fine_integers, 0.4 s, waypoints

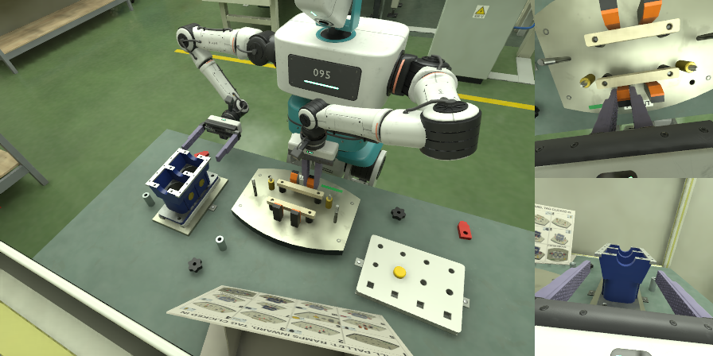R 346 -334 132, 100 9 0, 9 -100 0, 128. L 273 38 95, 0 0 -100, 9 -100 0, 22. Base. Camera 818 276 796, -53 -39 -75, -51 85 -8
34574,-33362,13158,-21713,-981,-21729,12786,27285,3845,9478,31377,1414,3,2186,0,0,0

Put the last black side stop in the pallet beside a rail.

34584,-33364,13147,-21716,-983,-21726,12786,27283,3845,9379,31374,1425,16,3830,-5,2,-2
